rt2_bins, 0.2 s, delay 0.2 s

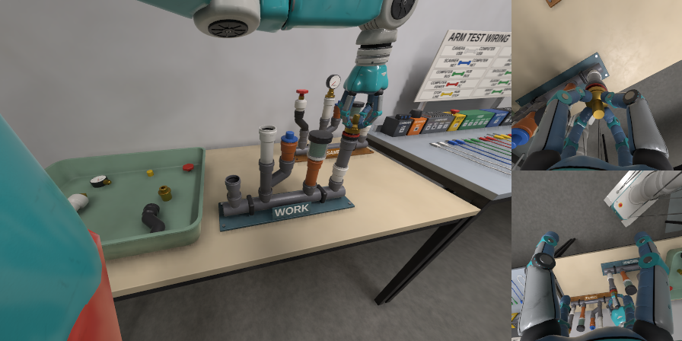R 487 -99 461, 0 0 -100, 0 100 0, 126, tips 0 -73 123, 72 0 123, 0 72 123, -72 0 123. L 626 169 259, 10 -2 -100, 94 -31 10, 21, tips 0 17 121, 18 0 122, 0 -17 121, -18 0 121. Base. Head 43 33. Camera 141 61 394, 61 57 -55, 68 -73 0

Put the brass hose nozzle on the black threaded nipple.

0 128 128 128 128 128 128 0 128 128 128 128 128 128 128 128 128 128 128 128 128 128 128 128 128 128 150 128 135 129 137 128 130 128 118 130 119 128 130 128 128 128 128 128
